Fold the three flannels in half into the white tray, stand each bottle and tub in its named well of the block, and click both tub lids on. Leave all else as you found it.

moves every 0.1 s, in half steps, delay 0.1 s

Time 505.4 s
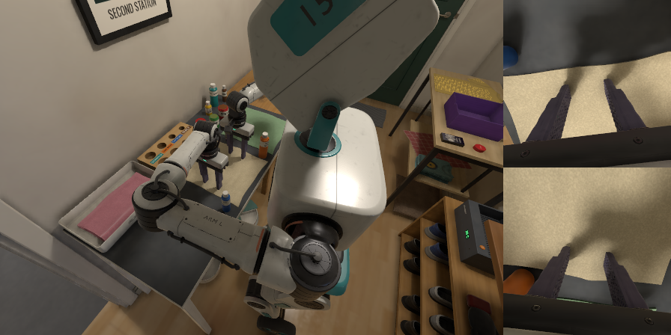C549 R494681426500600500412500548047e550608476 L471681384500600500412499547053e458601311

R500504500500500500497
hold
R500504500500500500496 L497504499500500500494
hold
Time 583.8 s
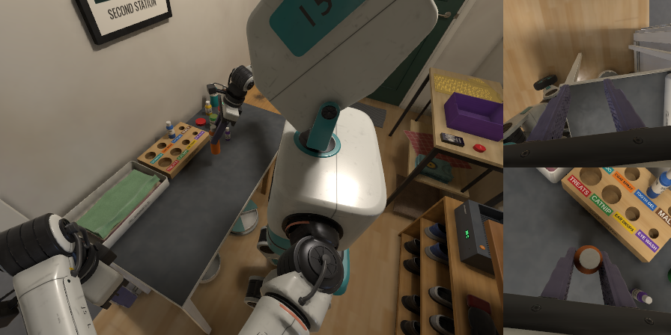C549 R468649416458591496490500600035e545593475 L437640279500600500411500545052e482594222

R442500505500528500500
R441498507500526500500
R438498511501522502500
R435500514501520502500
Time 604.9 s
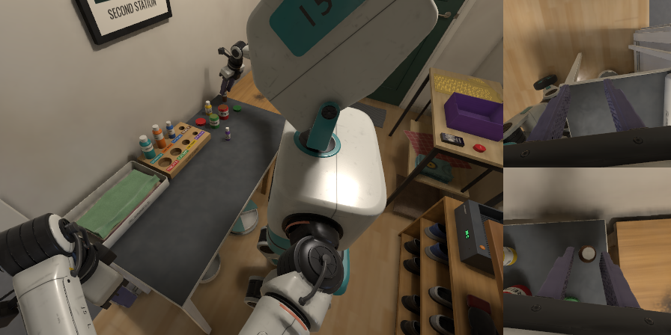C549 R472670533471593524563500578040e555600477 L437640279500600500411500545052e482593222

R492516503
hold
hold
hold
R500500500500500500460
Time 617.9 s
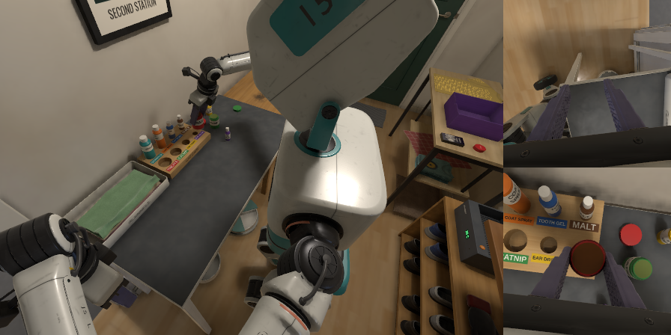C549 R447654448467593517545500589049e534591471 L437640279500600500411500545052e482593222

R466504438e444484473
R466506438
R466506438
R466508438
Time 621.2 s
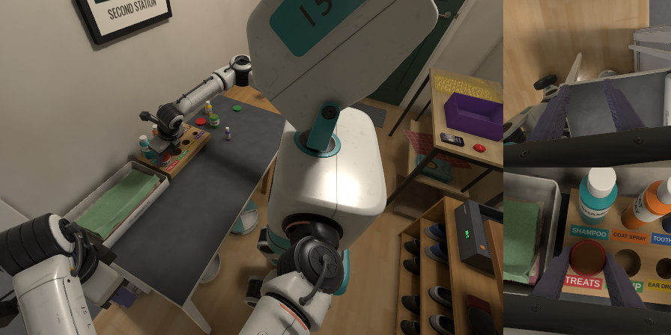C549 R421670405467593517545500589049e497594445 L437640279500600500411500545052e482593222

hold
R500500500500500500513
hold
hold
hold
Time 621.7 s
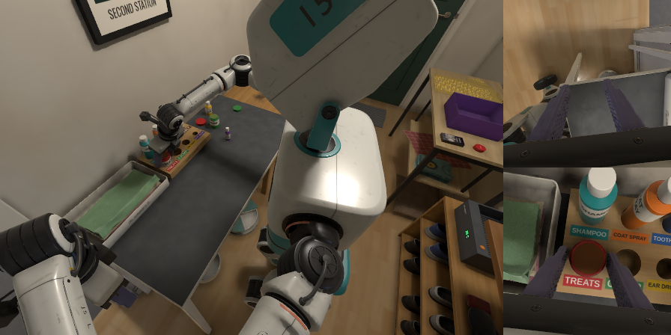C549 R421670405466593517545500589062e497594445 L437640279500600500411500545052e482593222

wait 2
R501488497
R504472494
R510458492e504474501
R516452497e510466505
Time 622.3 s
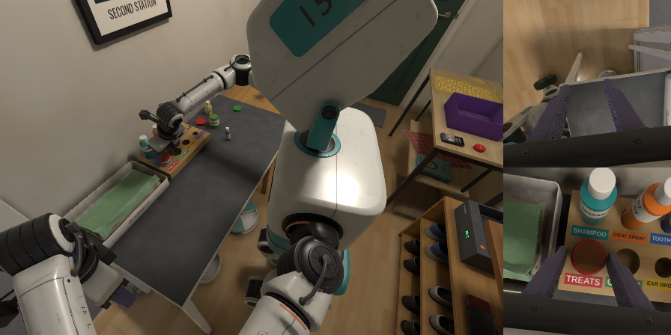C549 R422667405466593517545500589062e498593445 L437640279500600500411500545052e482593222

R528456507e519476519
R541464520e530482532
R547476532
R548486543500498500500
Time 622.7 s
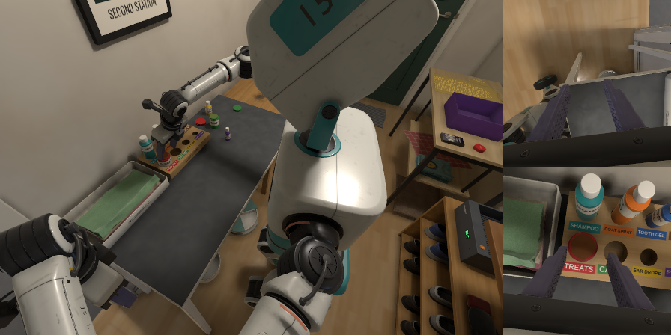C549 R429657407466592517545500589062e504587451 L437640279500600500411500545052e482593222

R543494546500496500500
R540500550499494498500
R537500553499492498500
R535500553500492500500
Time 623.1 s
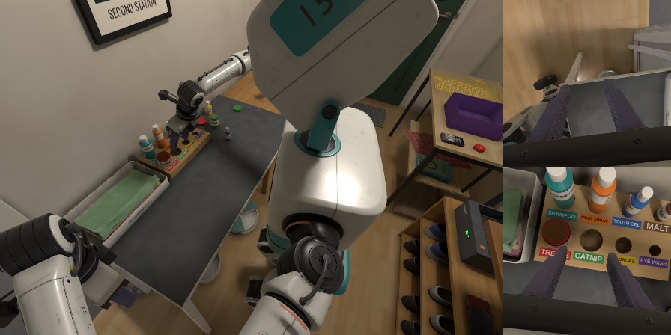C549 R438656416465592516542500591062e513587459 L437640279500600501411500545052e482593222

R536500555502492499500e557502536
R535500560501492497500
R533502560499494498500
R532502561500494500500
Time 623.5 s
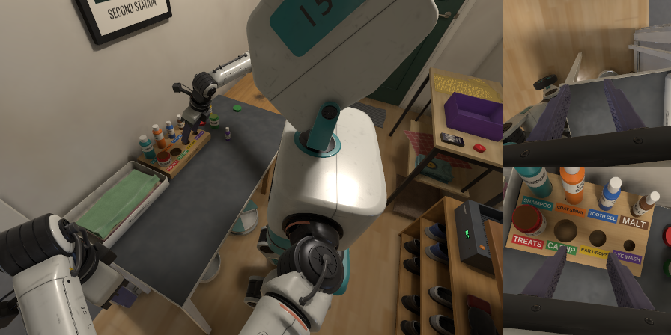C549 R446656428465593514536500593062e527589468 L437640279500600501411500545052e482593222

R532502563502492499500
R530500564502492499500
R528500562500492500500
R528502562499494498497
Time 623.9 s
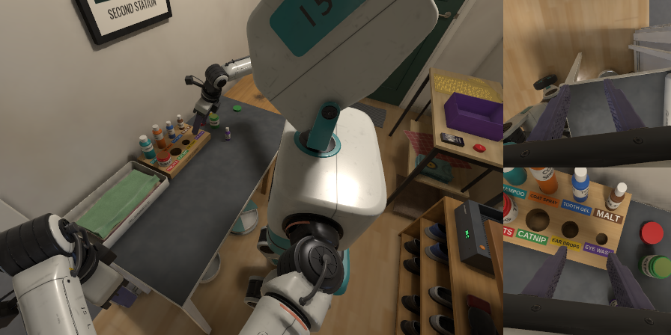C549 R453656442464592512531500595062e541593474 L437640279500600501411500545052e482593222

R526502563499494498500
R526502563500494500497
R525506567500494500500
R527512573502496499500
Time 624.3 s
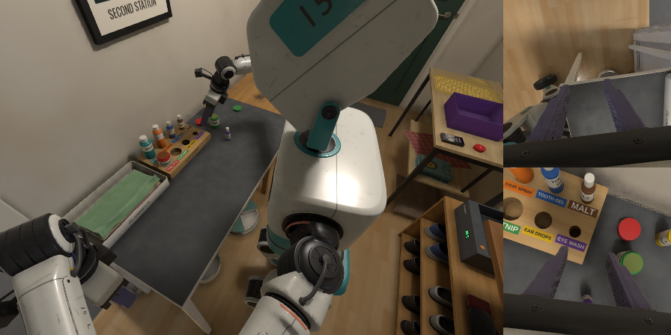C549 R460656458463593509525501597059e557598477 L437640279500600501411500545052e482593222

R525518574502496499500
R521522567500496500500
R514526548500496500500
R508532529
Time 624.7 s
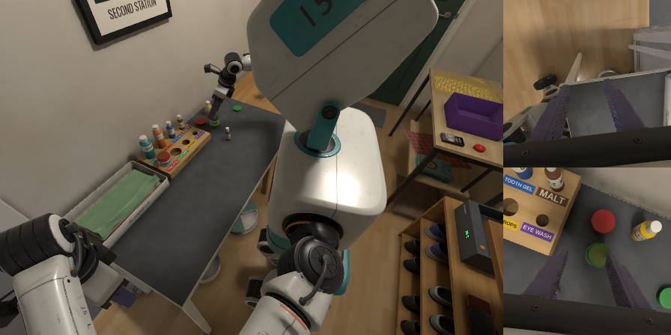C549 R464660471463593508522500598059e563600477 L437640279500600501411500545052e482593222

R498542513
R491550505
R488544502e487498498
R491534503e489496499
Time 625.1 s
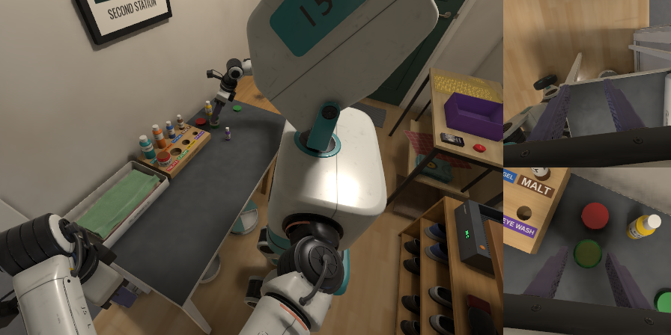C549 R464670475464593508521500598059e563601477 L437640279500600500411500545052e482593222

R496518501
hold
hold
hold
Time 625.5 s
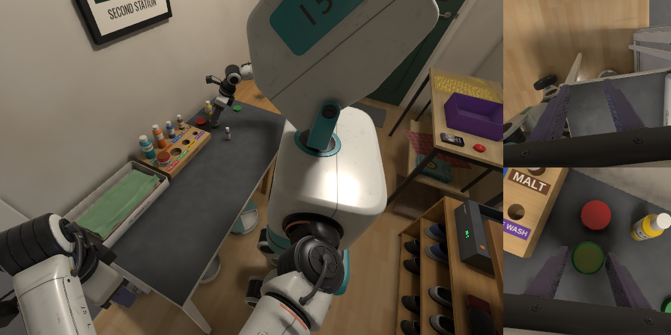C549 R463674476463593508521500598059e562601477 L437640279500600500411500545052e482593222

R500500500500498500460
R500500500500498500460
R500500500500500500460
R500500500500502500460
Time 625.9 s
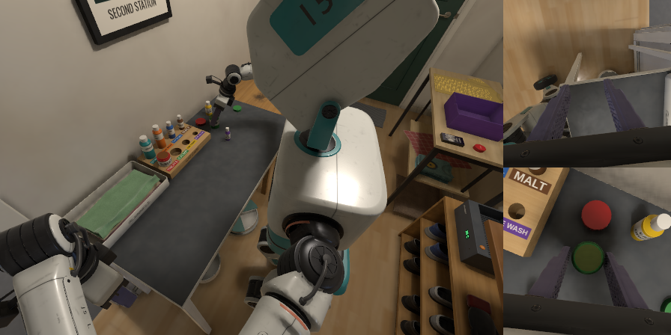C549 R463674476463593508520500598045e562601477 L437640279500600500411500545052e482593222

R500500500500500500490
R499500498500500500490
R500500500500500500490
hold
hold
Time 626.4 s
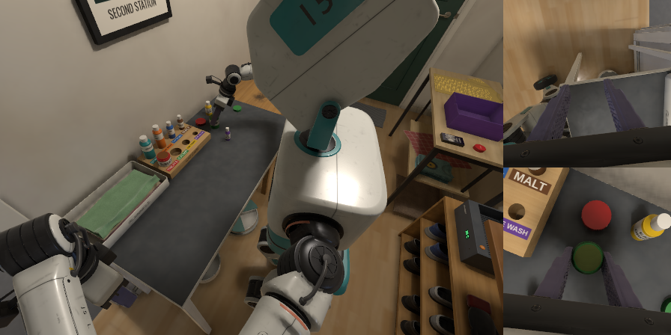C549 R463674476463593508521500598044e562601477 L437640279500600500411500545052e482593222

hold
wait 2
R500488500
R499474498
R498458494500498500500
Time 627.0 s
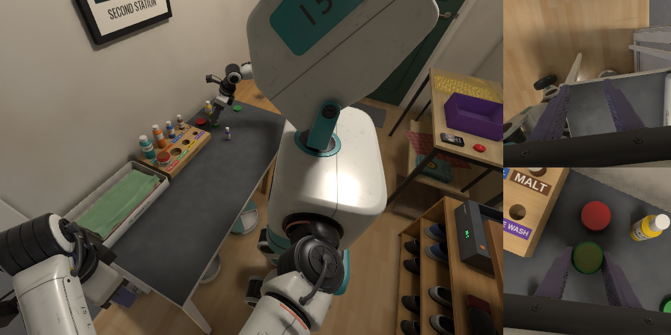C549 R463671476463593508521500598044e563601477 L437640279500600500411500545052e482593222

R495450491500496500500
R488450479500492500500
R483458463500488500500
R475470452500482500500
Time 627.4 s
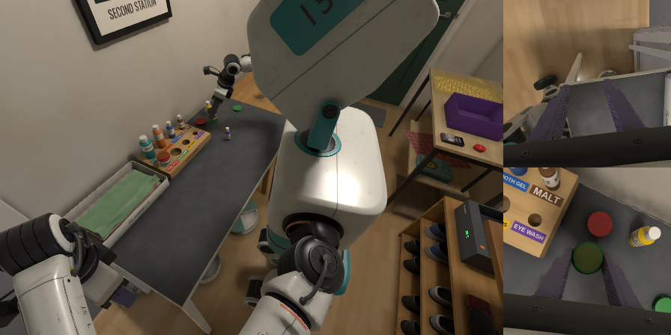C549 R462662472463593506516500599044e562600477 L437640279500600500411500545052e482593222

R470484445500478500500
R467492441500476500500e461486497
R466496438498476501500e458484495
R466496438500478500500e453484493
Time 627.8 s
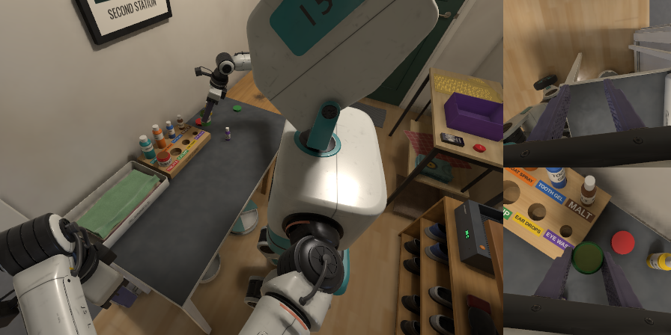C549 R454658458462593499497500600044e552596476 L437640279500600500411500545052e482593222

R466500438500478500500
R465500440501480502500
R465500442498482501500
R467502441498480501500
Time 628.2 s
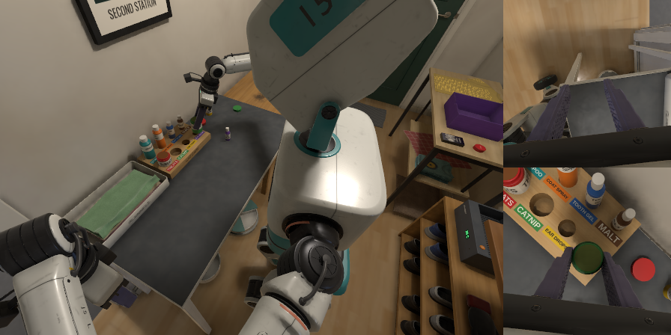C549 R446658445463593493482500598044e542594474 L437640279500600500411500545052e482593222

R465502442500480500500
R463502441500482500500
R463502443500482500500e451492481
R464504445501482502500e452490478
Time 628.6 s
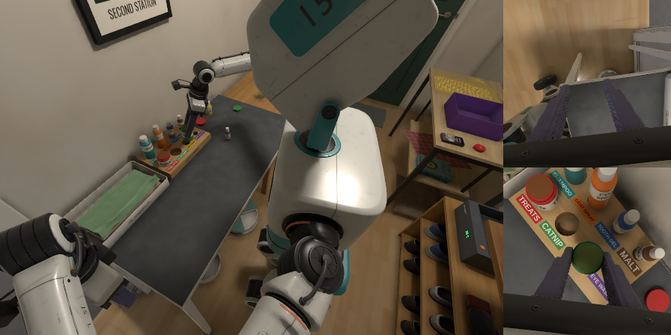C549 R438659432465593488468500595044e530593470 L437640279500600500411500545052e482593222

R465504447499484503500
R462508450498488501500
R465514455500492500500
R480520473500496500500
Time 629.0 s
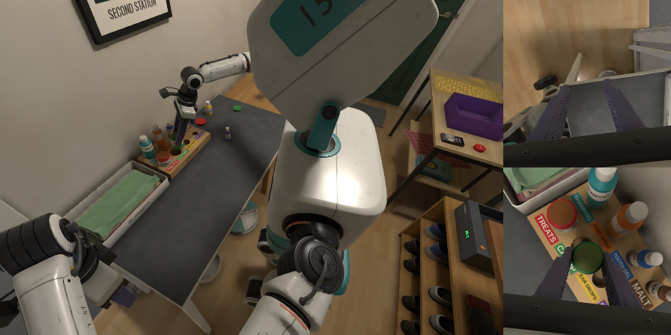C549 R431660422466593484459501591044e522593466 L437640279500600500411500545052e482593222

R493518492501498502500
R498512501
hold
hold
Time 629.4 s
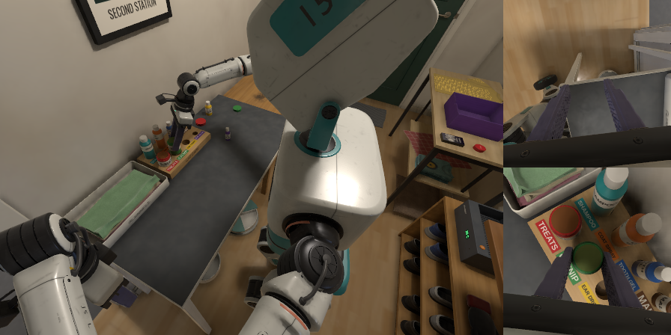C549 R429664420466593484458500591044e519594464 L437640279500600500411500545052e482593222

hold
R503502501
R503504501
R501506502
R500508500
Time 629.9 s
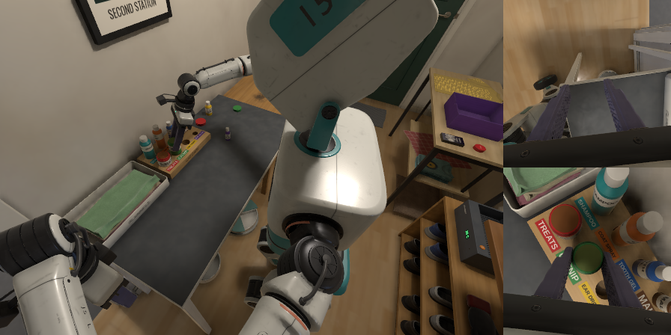C549 R429664420466593484458500591044e519594465 L437640279500600500411500545052e482593222

R500512500
R500512500
R500512500
R500512500
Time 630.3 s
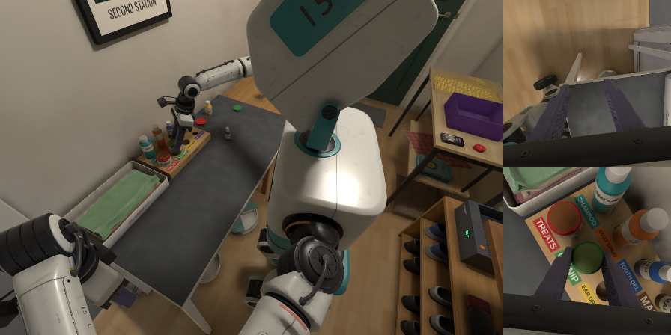C549 R429667420466593484458500591044e519595465 L437640279500600500411500545052e482593222

R500512500
R500510500
R500510500
R500510500
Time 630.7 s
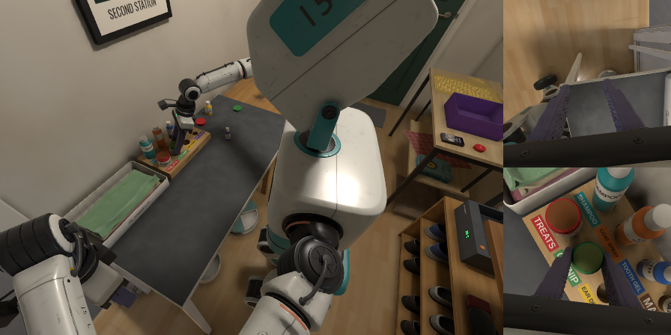C549 R429669420466593484458500591044e519597465 L437640279500600500411500545052e482593222

R500508500
R500504500
hold
R500500500
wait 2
R500500500500500500512
hold
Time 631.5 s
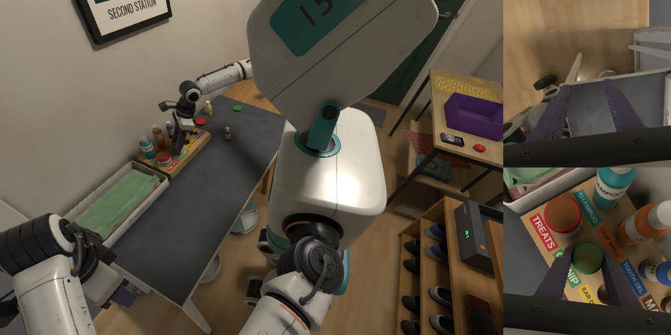C549 R429671420466593484458500591044e518597465 L437640279500600500411500545052e482593222

hold
hold
hold
hold
R500486500e502486499
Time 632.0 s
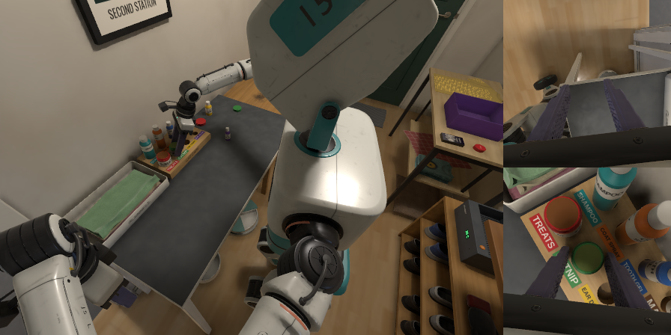C549 R429671420466593484458500591056e518597465 L437640279500600500411500545052e482593222

R503472501
R510458503
R518452509
R530454519500510500500
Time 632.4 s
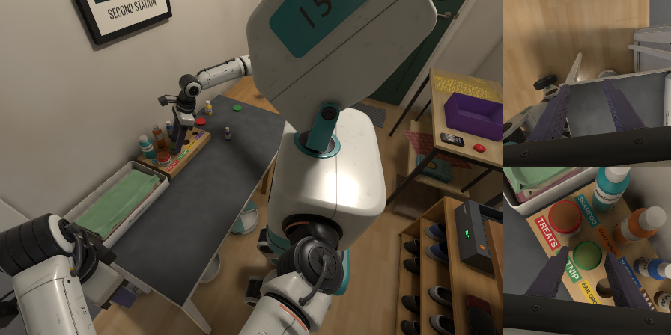C549 R431662421465593484458500591056e521593466 L437640279500600500411500545052e482594223

R541462528500520500500
R547474539499524498500
R546486548499526498500
R540494554500526500500
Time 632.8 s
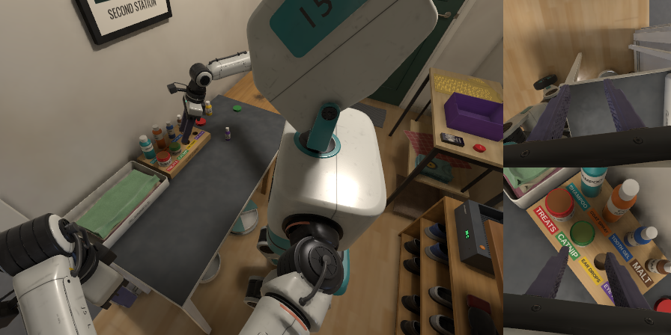C549 R441656429463593490474500597056e532592471 L437640279500600501411500545052e482594223

R534498556500524500497e546498516
R531500559499524498500
R530500562499524498496
R529502566502524499500
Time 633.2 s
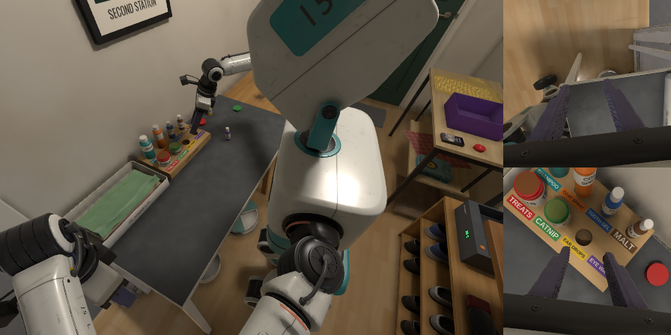C549 R447656440462593496491500600052e540592473 L437640279500600500411500545052e482593222

R528500569500524500500
R527500571500526500500
R525502572502526499497
R522502571501524497500
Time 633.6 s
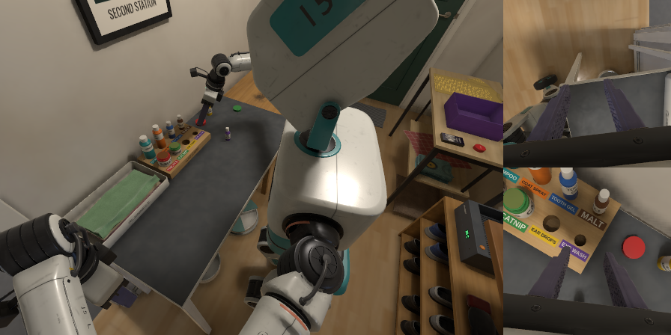C549 R454656457462592505512500599049e552595476 L437640279500600500411500545052e482593222

R521500573499524498500
R518500572500524500500
R514500571500524500500
R508500573500520500500
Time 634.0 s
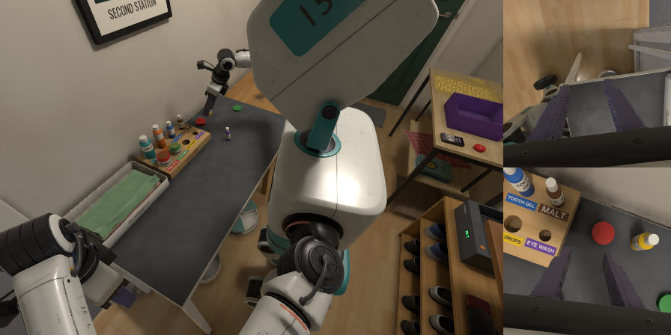C549 R458656473464593511530501595049e557597477 L437640279500600500411500545052e482593222

R501502578502514499500e502496499
R494506580502512499500e496494499
R487508580501512502500e489498499
R487512572501512502500e485498499
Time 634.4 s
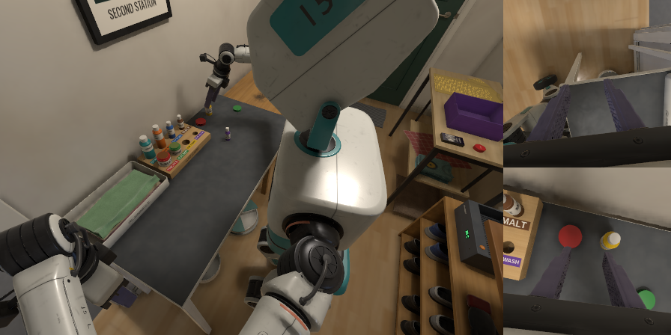C549 R458657491465593514540501592049e556597476 L437640279500600500411499545052e482593222

R485516560502510499500
R484522539502508499500
R488532519
R488546508
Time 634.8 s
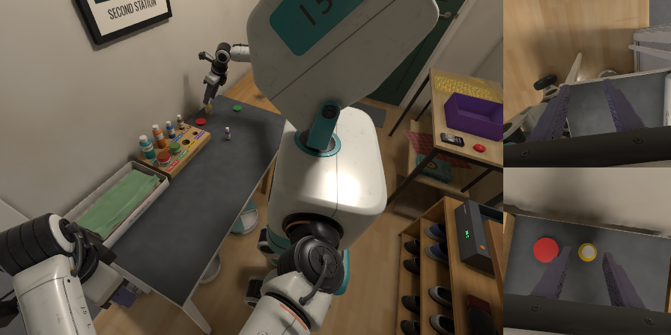C549 R455662500467593516545500589049e551597476 L437640279500600500411500545052e482593222

R491558505
R494554502
R496538501
R498520501
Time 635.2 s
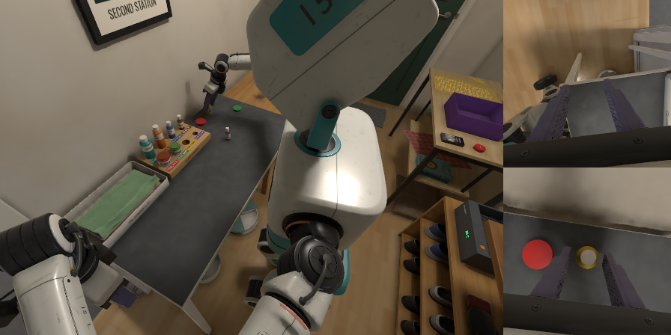C549 R453672501467593517545500589049e549599476 L437640279500600500411500545052e482593222

hold
hold
hold
R500496500
R500494500
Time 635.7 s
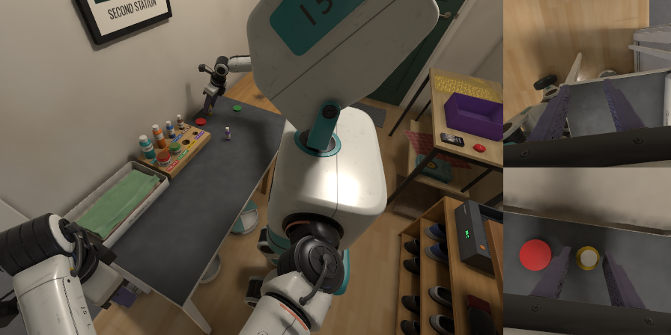C549 R453674501466593517545500589049e549600476 L437640279500600500411500545052e482593222

hold
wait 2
R500500500500502500460
R500500500500502500460
R499500498500500500460
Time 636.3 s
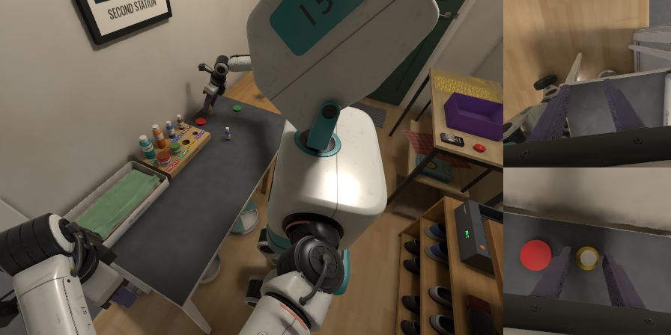C549 R453673501466593517546500589049e549599476 L437640279500600500411500545052e482593222

R500500500500500500460
R500500500
hold
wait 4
R500488500
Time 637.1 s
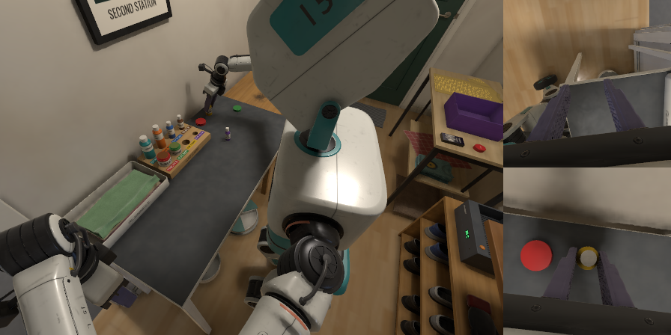C549 R453673501467593517546500589032e549599476 L437640279500600500411500545052e482593222

R499474498
R500460494500498500500
R502452487500496500500
R505454466500496500500
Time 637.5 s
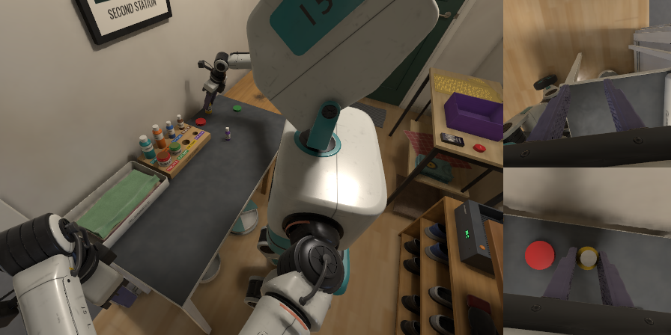C549 R453667500466593517545500589032e550598476 L437640279500600500411500545052e482593222

R507462447500494500500
R502474438500492500500e506490500
R497486436500492500500e497488499
R494492432500492500500
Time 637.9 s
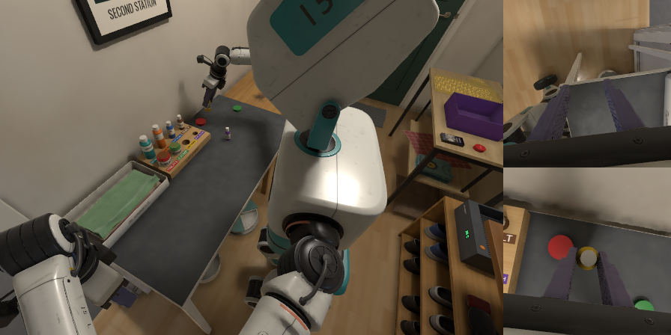C549 R454660490465592516541500591032e552597476 L437640279500600500411500545052e482593222

R493492430500492500500
R492494429497492499500
R491498429497490499500
R489500430500490500500
